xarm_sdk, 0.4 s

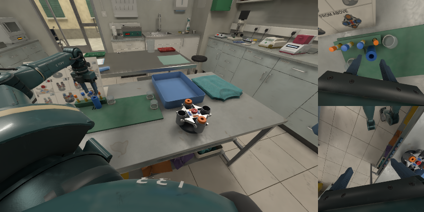R 370 -190 332, 0 0 -100, 0 100 0, 110. L 310 698 136, 0 0 -100, 47 -89 0, 53. Base. Head 35 41. Camera 98 48 492, 62 43 -66, 57 -82 0
right.set_servo_cartesian([370.4, -190.3, 332.3, 180.0, 0.0, -180.0])
right.set_gripper_position(850)
left.set_servo_cartesian([310.3, 698.1, 136.3, -179.8, 0.2, 27.7])
left.set_gripper_position(407)
base.move(0.0, 0.0, 0.0)
head.move(35.0, 40.9)

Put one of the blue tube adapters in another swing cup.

right.set_servo_cartesian([370.4, -190.2, 332.2, 180.0, 0.0, -180.0])
left.set_servo_cartesian([308.9, 694.7, 120.7, -179.8, 0.1, 27.8])
base.move(0.1, 0.0, 0.0)
head.move(34.9, 40.9)
